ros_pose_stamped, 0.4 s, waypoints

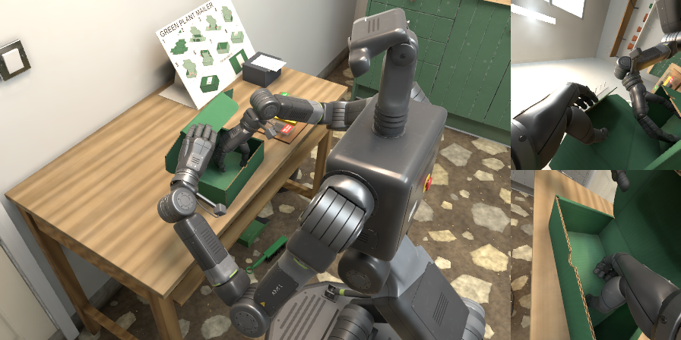R 453 -46 857, 0 0 -100, 63 78 0, 44, tips 14 20 124, 21 80 125, 5 78 125, -12 78 122, -28 81 109. L 459 76 1023, 57 -72 -40, 16 57 -80, 57, tips 15 -11 124, 21 -84 125, 4 -84 126, -13 -84 122, -28 -85 109. Base. Camera -132 748 1767, 39 -61 -69, -84 -53 0
right_pose: {position: {x: 0.4530, y: -0.0464, z: 0.8570}, orientation: {x: 0.332, y: 0.943, z: 0.000, w: 0.002}}
right_gripper: {position: 0.0445}
right_thumb: {thumb_x: 0.0145, thumb_y: 0.0195, thumb_z: 0.1237}
right_index: {index_x: 0.0205, index_y: 0.0804, index_z: 0.1249}
right_middle: {middle_x: 0.0045, middle_y: 0.0776, middle_z: 0.1248}
right_ring: {ring_x: -0.0125, ring_y: 0.0780, ring_z: 0.1216}
right_little: {little_x: -0.0278, little_y: 0.0805, little_z: 0.1090}
left_pose: {position: {x: 0.4594, y: 0.0756, z: 1.0231}, orientation: {x: -0.068, y: 0.834, z: -0.456, w: 0.301}}
left_gripper: {position: 0.0573}
left_thumb: {thumb_x: 0.0148, thumb_y: -0.0115, thumb_z: 0.1242}
left_index: {index_x: 0.0210, index_y: -0.0837, index_z: 0.1249}
left_middle: {middle_x: 0.0042, middle_y: -0.0839, middle_z: 0.1256}
left_ring: {ring_x: -0.0127, ring_y: -0.0836, ring_z: 0.1217}
left_little: {little_x: -0.0278, little_y: -0.0852, little_z: 0.1094}
base: {forward: 0.0000, left: 0.0000, turn_left: 0.000}

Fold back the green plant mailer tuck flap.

right_pose: {position: {x: 0.4496, y: -0.0502, z: 0.8712}, orientation: {x: 0.323, y: 0.946, z: -0.005, w: -0.002}}
right_gripper: {position: 0.0458}
right_thumb: {thumb_x: 0.0154, thumb_y: 0.0165, thumb_z: 0.1247}
right_index: {index_x: 0.0205, index_y: 0.0766, index_z: 0.1251}
right_middle: {middle_x: 0.0035, middle_y: 0.0776, middle_z: 0.1248}
right_ring: {ring_x: -0.0124, ring_y: 0.0777, ring_z: 0.1216}
right_little: {little_x: -0.0277, little_y: 0.0810, little_z: 0.1090}
left_pose: {position: {x: 0.4253, y: 0.1357, z: 1.0295}, orientation: {x: -0.104, y: 0.863, z: -0.451, w: 0.200}}
left_gripper: {position: 0.0550}
left_thumb: {thumb_x: 0.0149, thumb_y: -0.0112, thumb_z: 0.1242}
left_index: {index_x: 0.0211, index_y: -0.0816, index_z: 0.1256}
left_middle: {middle_x: 0.0041, middle_y: -0.0807, middle_z: 0.1247}
left_ring: {ring_x: -0.0127, ring_y: -0.0826, ring_z: 0.1217}
left_little: {little_x: -0.0277, little_y: -0.0852, little_z: 0.1095}
base: {forward: -0.0001, left: 0.0001, turn_left: 0.000}
